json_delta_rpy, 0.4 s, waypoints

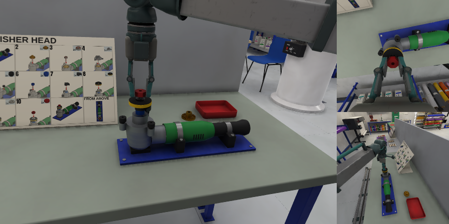R 762 -562 187, 0 0 -100, -99 13 0, 27. Base. Camera 846 -4 403, -25 -86 -44, -97 25 7

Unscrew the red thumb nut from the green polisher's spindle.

{"arm": {"rotation": {"roll": 0.0, "pitch": 0.0, "yaw": 63.8}, "grip": 0.24}, "base": {"forward": -0.2, "left": 0.0, "turn_left": 0.0}}
